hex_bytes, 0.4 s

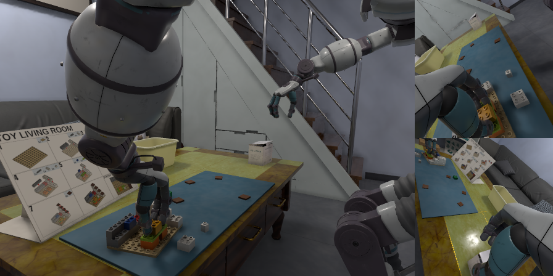R 378 93 1341, 0 100 0, -98 0 -20, 50, tips 22 23 153, 30 93 155, 6 93 154. L -126 301 601, 0 100 4, -28 4 -96, 31, tips 22 -33 153, 34 -84 155, 9 -84 155. Camera 369, 0 16 99, 100 -1 0

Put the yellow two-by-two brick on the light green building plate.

7FF7FB80080080080195380080080080080080080080080081A7F77297E382380EC5A7FF7E28007FF81180180080F802
